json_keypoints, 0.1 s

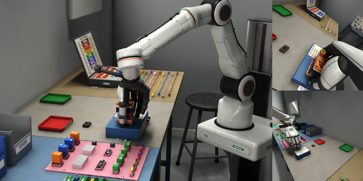R 531 -191 891, 7 -6 -100, -81 -58 -2, 67, tips 21 23 177, 30 111 178, 6 111 178, -18 109 173, -39 109 155. Base. Camera 1483 868 1434, -66 -69 -29, -73 69 1
{"arm": {"points": [522.6, -183.4, 1010.5, 566.1, -165.6, 891.8, 495.1, -216.1, 890.2], "thumb": [21.3, 22.8, 176.7], "index": [29.9, 111.0, 178.1], "middle": [6.2, 111.5, 178.1], "ring": [-18.1, 109.4, 172.6], "little": [-39.4, 109.4, 155.3]}, "base": [0.0, 0.0, 0.000]}

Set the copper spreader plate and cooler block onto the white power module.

{"arm": {"points": [522.6, -183.3, 1028.7, 574.3, -159.8, 910.2, 487.1, -221.9, 908.1], "thumb": [21.3, 10.8, 176.7], "index": [29.9, 122.0, 178.1], "middle": [6.2, 122.5, 178.1], "ring": [-18.1, 121.4, 172.6], "little": [-39.4, 124.3, 155.3]}}
